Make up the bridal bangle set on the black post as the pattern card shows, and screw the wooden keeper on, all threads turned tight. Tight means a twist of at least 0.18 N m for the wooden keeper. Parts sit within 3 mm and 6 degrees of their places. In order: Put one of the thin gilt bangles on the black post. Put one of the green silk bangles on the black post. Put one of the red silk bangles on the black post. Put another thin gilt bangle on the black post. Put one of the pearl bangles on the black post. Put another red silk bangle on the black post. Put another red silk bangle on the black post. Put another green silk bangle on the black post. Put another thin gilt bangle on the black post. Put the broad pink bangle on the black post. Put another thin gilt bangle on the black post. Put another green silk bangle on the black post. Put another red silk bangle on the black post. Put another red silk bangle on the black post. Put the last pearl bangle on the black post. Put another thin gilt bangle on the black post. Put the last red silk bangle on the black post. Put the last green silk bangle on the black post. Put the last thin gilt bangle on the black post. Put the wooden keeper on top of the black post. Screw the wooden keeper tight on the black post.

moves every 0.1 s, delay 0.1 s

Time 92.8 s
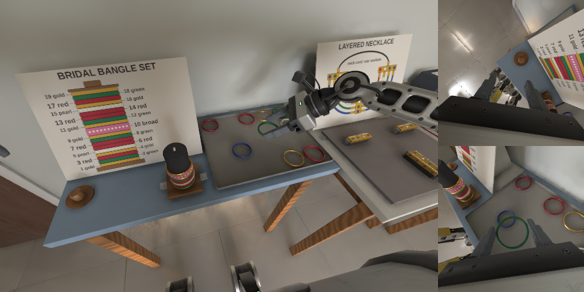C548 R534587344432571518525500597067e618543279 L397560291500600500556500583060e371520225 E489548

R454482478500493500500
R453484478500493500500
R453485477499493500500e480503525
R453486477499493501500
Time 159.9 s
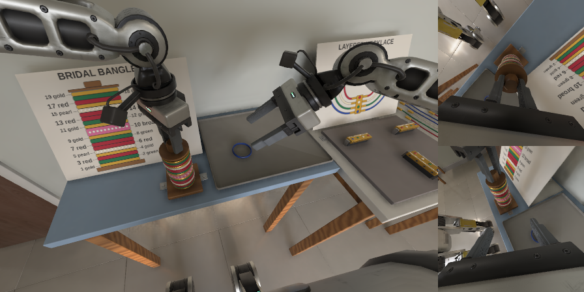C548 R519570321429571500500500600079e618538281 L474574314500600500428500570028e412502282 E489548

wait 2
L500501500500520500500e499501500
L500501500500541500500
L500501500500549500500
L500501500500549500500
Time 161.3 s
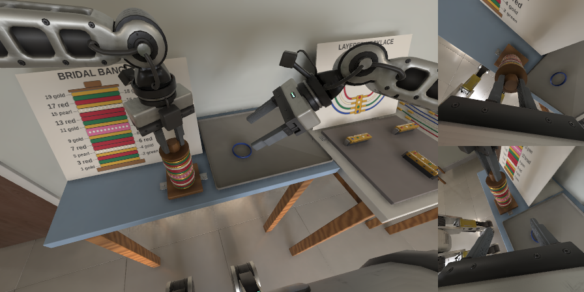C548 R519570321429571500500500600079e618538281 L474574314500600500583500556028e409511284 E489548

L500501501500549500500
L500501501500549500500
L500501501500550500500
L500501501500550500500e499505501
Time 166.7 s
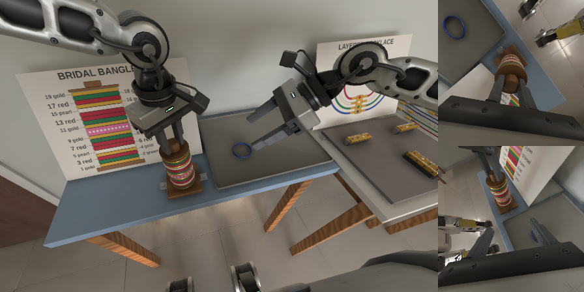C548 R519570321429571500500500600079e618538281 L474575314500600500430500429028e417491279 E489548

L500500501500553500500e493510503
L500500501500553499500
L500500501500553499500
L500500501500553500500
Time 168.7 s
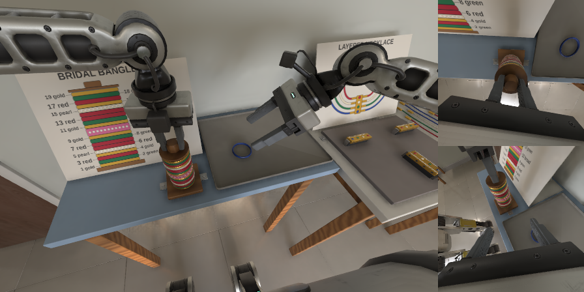C548 R519570321429571500500500600079e618538281 L473575314500600500600500498028e408513284 E489548

L500500500500553500500e500504501
L500500500500550500512
L500500500500531500500
L500500500500511500500
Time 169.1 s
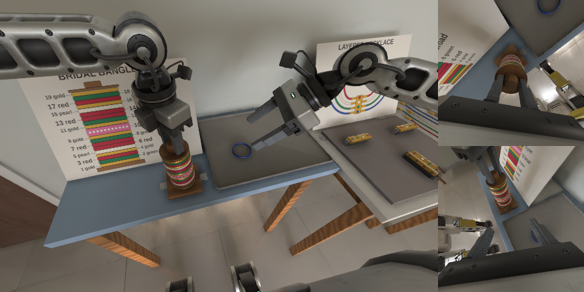C548 R519570321429571500500500600079e618539281 L474575314500600500573500431041e408516285 E489548

hold
hold
hold
L500500500500478500500
L500500500500455500500
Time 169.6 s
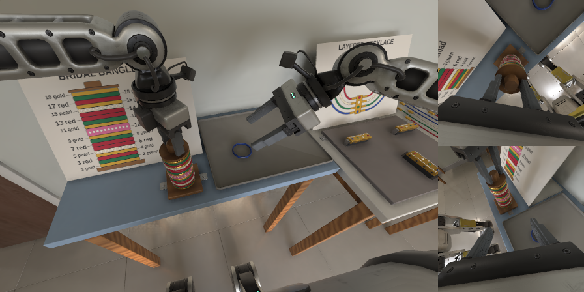C548 R519570321429571500500500600079e618539281 L474575314500600500573500431040e408516285 E489548

L500500500500447500500e502492499
L500500500500446500500
L500500500500446500500
L500500500500446500500
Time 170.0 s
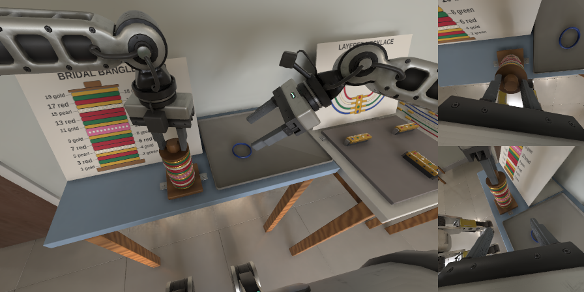C548 R519570321429571500500500600079e618538281 L473575315500600500600500503040e408513284 E489548

L500500500500446499500e502491498
L500500500500446499500
L500500500500446500500
L500500500500446500500
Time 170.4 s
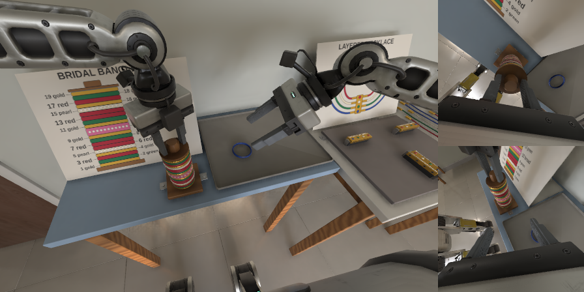C548 R519569321429571500500500600079e618538281 L473575314500600500567500574040e409510284 E489548

L500500500500446500500e503490498
L500500500500446500500
L500499500500446500500
L500500500500446500500
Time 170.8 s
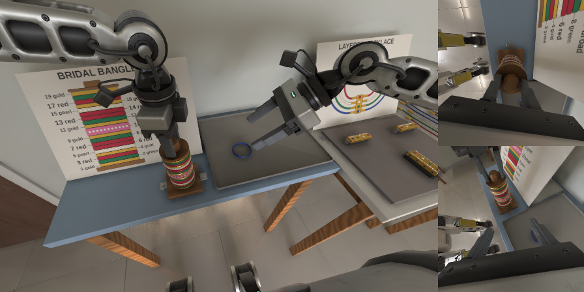C548 R519569321429571500500500600079e618538281 L474575314500600500492500600040e410506283 E489548

L500500500500446500500
L500500500500446500500e504488497
L500500500500447500500
L500500500500447500500
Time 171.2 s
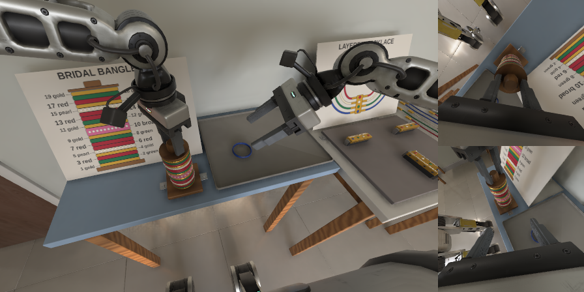C548 R519569321429571500500500600079e618538281 L473575314500600500423500563040e411503282 E489548

L500500500500446500500
L500500500500446500500e506487497
L500500500500446500500
L500500500500446500500
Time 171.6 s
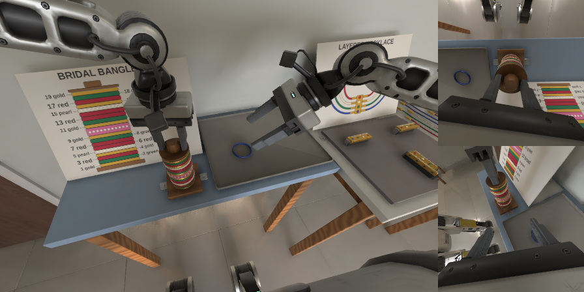C548 R519570321429571500500500600079e618538281 L474575315500600500401500488040e413498281 E489548

L500500500500446500500
L500499500500446500500
L501500500500446500500e511484495
L500500500500446500500
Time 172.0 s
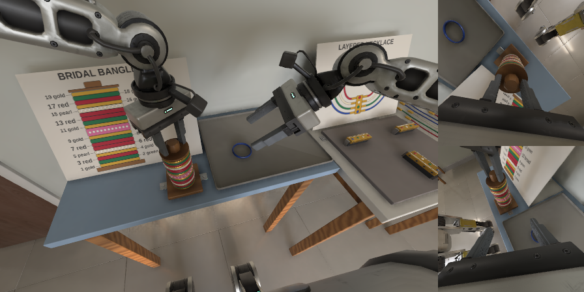C548 R519570321429571500500500600079e618539281 L474575315500600500440500420040e416493279 E489548

L500500500500446500500
L500500499500450500500
L500500500500469500500
L500500500500489500500
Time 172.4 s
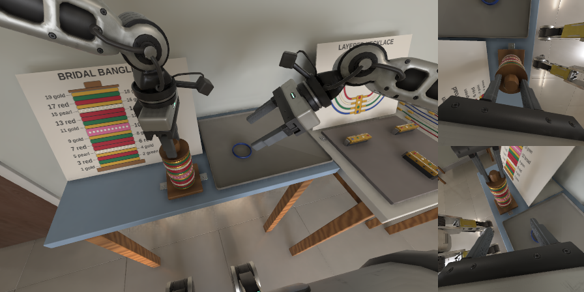C548 R519570321429571500500500600079e618539281 L474575314500600501510501401040e421487277 E489548

hold
L500500500499500500475
hold
hold
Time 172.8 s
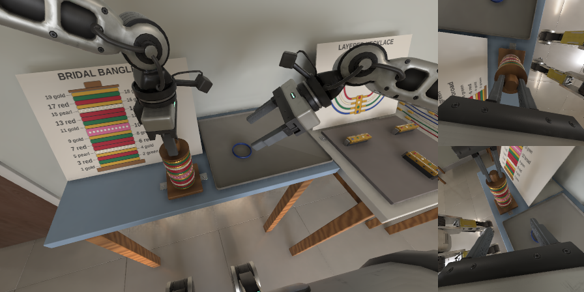C548 R519570321429571500500500600079e618539281 L474575314500600500515500401028e422486277 E489548

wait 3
L500500500500523500500
L500500500500545500500
L500500500500553500500
L500500501500554500500
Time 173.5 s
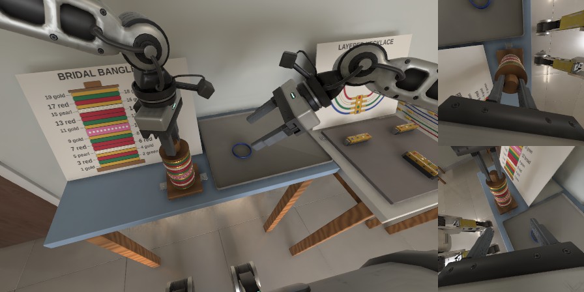C548 R519570321429571500500500600079e618539281 L474575314500600500482500402028e420489278 E489548

L500500501500554500500
L500500501500554500500
L500500501500554500500e493510502
L500500501500554499500
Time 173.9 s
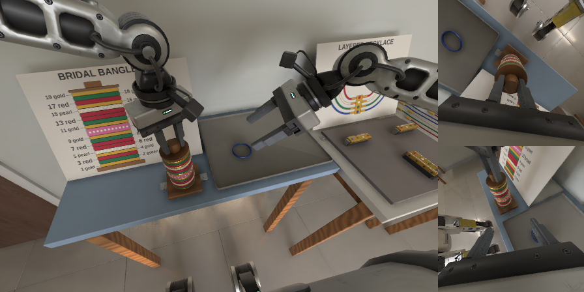C548 R519570321429571500500500600079e618539281 L474575314500600500416500445028e415495280 E489548

L500500501500554499500
L500500501500554500500
L500500501500554500500
L500500501500554499500e495509502
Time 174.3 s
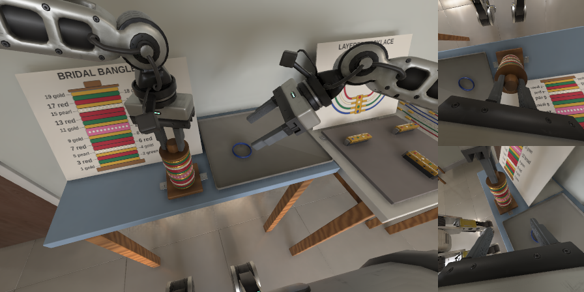C548 R519569321429571500500500600079e618538281 L474575314500600500403500523028e413500282 E489548

L500500501500554499500
L500500501500554500500
L500500501500554500500
L500500501500554499500
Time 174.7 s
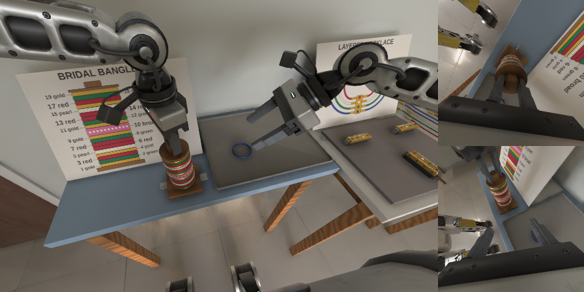C548 R519570321429571500500500600079e618539281 L473575314500600500449500586028e411504283 E489548

L500500501500554499500e497507501
L500500501500554500500
L500500501500554500500
L500500501500554500500
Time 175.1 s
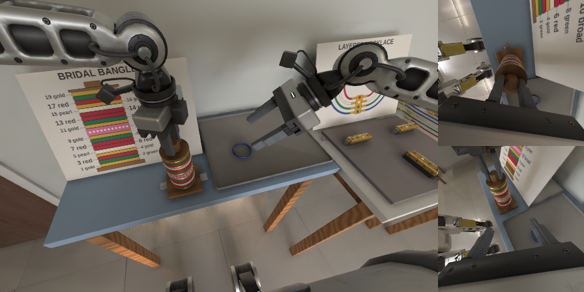C548 R519570321429571500500500600079e618539281 L473575314500600500527500596028e409508283 E489548

L500500500500554500500
L500500500500554500500e499505501
L500500500500554500500
L500500500500554500500
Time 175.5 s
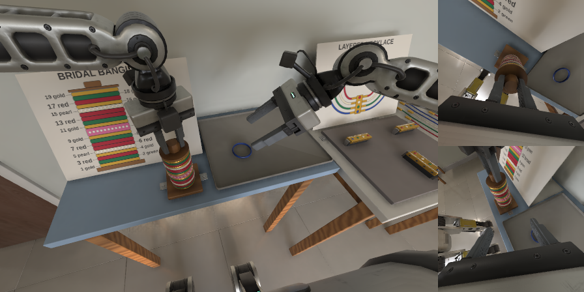C548 R519570321429571500500500600079e618538281 L473575314500600500588500547028e408512284 E489548

L500500500500554500500
L500500500500554500500
L500500500500555500500e500504501
L500500500500551500512
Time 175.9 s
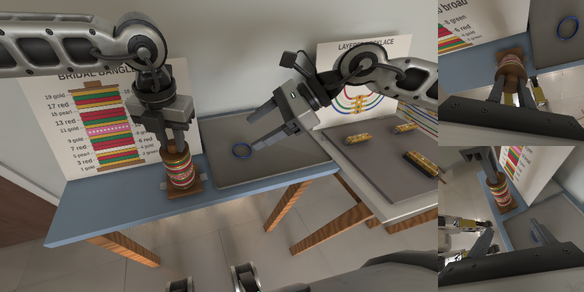C548 R519570321429571500500500600079e618538281 L474575314500600500595500469028e408515285 E489548

L500500500500532500500
hold
hold
L500500500
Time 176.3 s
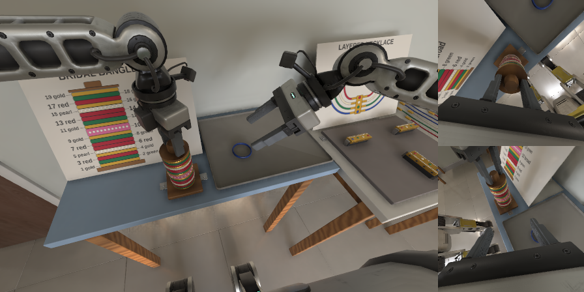C548 R519570321429571500500500600079e618539281 L474575314500600500569500428040e408517285 E489548

hold
hold
L500500500500478500500
L500500500500456500500
L500500500500447500500e500492498
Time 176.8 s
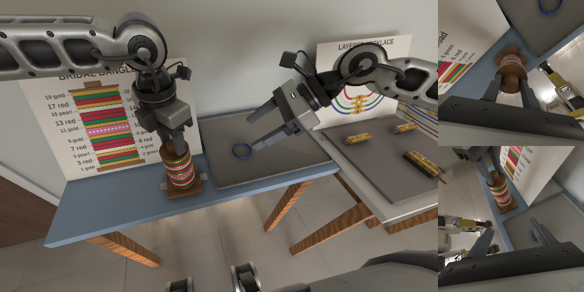C548 R519570321429571500500500600079e618539281 L473575314500600500584500445040e408516285 E489548

L500500500500446500500
L500500500500446500500
L500500500500447500500
L501500500500447500500e503491499
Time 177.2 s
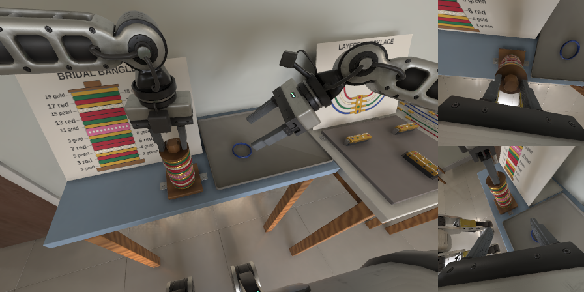C548 R519570321429571500500500600079e618538281 L473575315500600500598500522040e408513284 E489548

L501500500500446500500
L500499500500446500500
L500500500500446500500
L500500500500446500500
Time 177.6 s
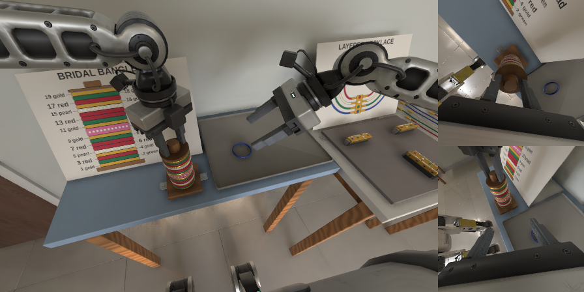C548 R519570321429571500500500600079e618538281 L474575314500600500552500585040e409510284 E489548

L500500500500447500500e502491498
L500500500500447500500
L500500500500446500500
L500500500501446500500e503489497
